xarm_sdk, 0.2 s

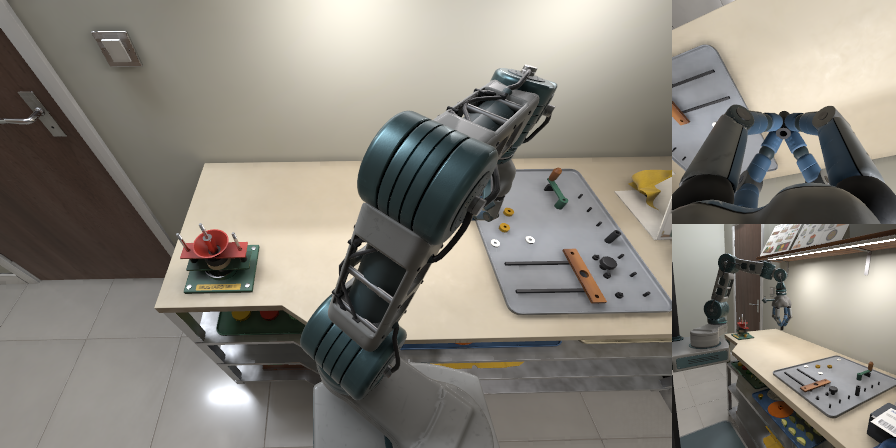R 451 -138 222, 7 -4 -100, 90 43 5, 11, tips 0 -16 156, 15 0 157, 0 14 156, -15 0 157. Base. Head -3 52. Camera 15 160 735, 62 -3 -78, -5 -100 0
arm.set_servo_cartesian([450.7, -138.3, 221.8, 177.3, 3.5, 115.3])
arm.set_gripper_position(60)
arm.move_thumb(0.0, -15.9, 155.7)
arm.move_index(15.2, 0.0, 156.5)
arm.move_middle(0.0, 14.5, 156.1)
arm.move_ring(-15.1, 0.0, 156.6)
base.move(0.0, 0.0, 0.0)
head.move(-2.9, 51.5)

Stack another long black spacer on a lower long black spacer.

arm.set_servo_cartesian([452.0, -72.2, 230.2, 177.5, 2.9, 117.8])
arm.set_gripper_position(0)
arm.move_thumb(0.0, -7.8, 151.7)
arm.move_index(-2.1, 0.0, 146.8)
arm.move_middle(0.0, -1.3, 147.6)
arm.move_ring(2.0, 0.0, 147.2)
head.move(-2.8, 51.5)
